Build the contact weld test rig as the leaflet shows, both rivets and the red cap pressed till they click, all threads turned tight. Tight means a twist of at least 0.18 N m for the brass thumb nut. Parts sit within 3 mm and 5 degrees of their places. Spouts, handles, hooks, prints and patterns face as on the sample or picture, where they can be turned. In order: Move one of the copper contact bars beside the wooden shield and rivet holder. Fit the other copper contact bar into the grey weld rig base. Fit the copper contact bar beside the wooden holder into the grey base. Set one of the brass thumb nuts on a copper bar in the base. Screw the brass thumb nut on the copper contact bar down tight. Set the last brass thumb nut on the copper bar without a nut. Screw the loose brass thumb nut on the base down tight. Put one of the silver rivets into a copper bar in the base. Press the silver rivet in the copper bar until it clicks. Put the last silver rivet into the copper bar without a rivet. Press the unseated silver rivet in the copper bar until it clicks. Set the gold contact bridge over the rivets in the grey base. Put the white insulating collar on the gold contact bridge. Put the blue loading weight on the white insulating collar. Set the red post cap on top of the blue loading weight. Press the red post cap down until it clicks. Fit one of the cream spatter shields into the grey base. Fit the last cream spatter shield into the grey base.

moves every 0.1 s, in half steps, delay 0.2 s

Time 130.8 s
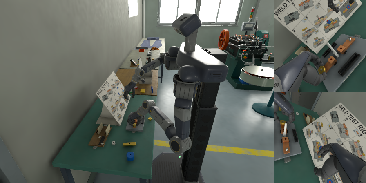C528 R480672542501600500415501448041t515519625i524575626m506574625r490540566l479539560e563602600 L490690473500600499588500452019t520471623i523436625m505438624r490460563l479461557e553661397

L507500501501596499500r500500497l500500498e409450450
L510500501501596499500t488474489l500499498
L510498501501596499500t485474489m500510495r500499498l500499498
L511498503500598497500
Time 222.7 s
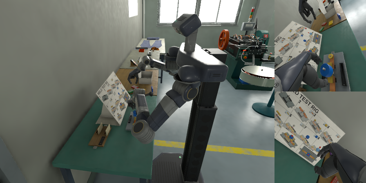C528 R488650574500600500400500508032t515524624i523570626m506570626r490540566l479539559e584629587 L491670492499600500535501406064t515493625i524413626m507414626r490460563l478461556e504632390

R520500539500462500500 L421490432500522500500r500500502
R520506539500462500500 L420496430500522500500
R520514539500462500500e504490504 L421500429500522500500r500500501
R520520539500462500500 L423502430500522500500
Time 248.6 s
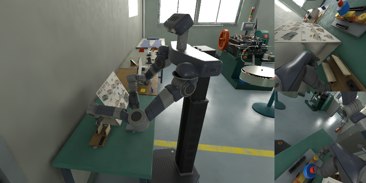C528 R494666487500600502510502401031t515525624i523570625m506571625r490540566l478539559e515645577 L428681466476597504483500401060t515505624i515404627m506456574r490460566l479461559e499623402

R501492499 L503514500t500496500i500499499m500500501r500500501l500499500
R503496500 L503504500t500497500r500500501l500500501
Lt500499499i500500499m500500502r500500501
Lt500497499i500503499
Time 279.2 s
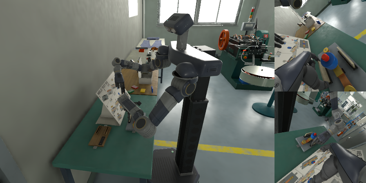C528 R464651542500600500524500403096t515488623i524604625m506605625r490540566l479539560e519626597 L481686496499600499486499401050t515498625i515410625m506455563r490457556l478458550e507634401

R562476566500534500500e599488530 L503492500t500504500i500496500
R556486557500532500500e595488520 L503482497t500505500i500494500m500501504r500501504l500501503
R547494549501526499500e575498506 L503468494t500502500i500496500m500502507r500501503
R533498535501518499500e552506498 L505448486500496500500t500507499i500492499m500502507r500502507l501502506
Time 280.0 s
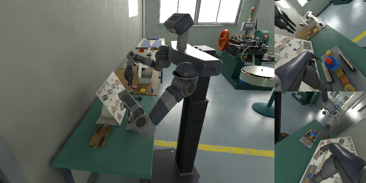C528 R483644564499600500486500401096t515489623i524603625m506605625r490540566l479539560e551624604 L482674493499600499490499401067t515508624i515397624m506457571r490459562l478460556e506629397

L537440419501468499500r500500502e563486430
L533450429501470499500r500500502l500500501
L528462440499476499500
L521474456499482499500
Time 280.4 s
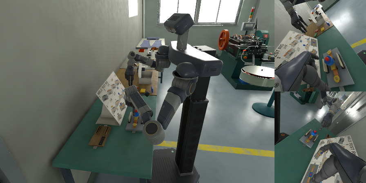C528 R484645565500600500485500401096t515489623i524603625m506605625r490540566l479539560e553624604 L489659477499600500513500401069t515510624i515396624m506457574r490459564l479461559e518626381

L515484470500488500500
L510490481500492500500
L506496489
hold
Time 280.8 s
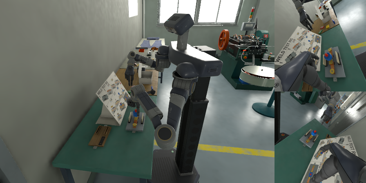C528 R484645565500600500485500401096t515489623i524603625m506605625r490540566l479539560e553624604 L494653467500600500527500404069t515510624i515396624m506457574r490459566l479461559e528625374

hold
hold
hold
hold
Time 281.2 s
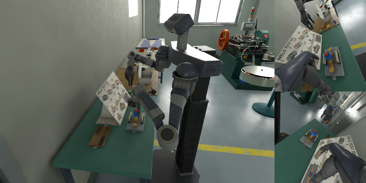C528 R484645565500600500485500401096t515489623i524603625m506605625r490540566l479539560e553624604 L494652466500600500529500404069t515510624i515396624m506457574r490459566l479461559e530625373

hold
hold
hold
hold
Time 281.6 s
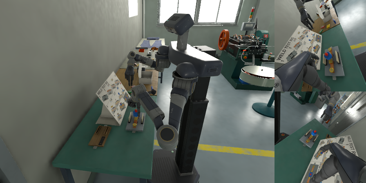C528 R484645565500600500485500401096t515489623i524603625m506605625r490540566l479539560e553624604 L494652466500600500529500404069t515510624i515396624m506456574r490459566l479461559e530625373

hold
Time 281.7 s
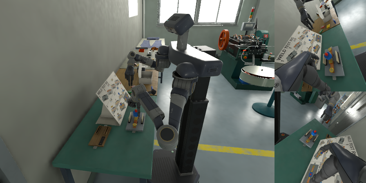C528 R484645565500600500485500401096t515489623i524603625m506605625r490540566l479539560e553624604 L494652466500600500529500404069t515510624i515396624m506456574r490459566l479461559e530625373

hold
hold
hold
hold
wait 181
done
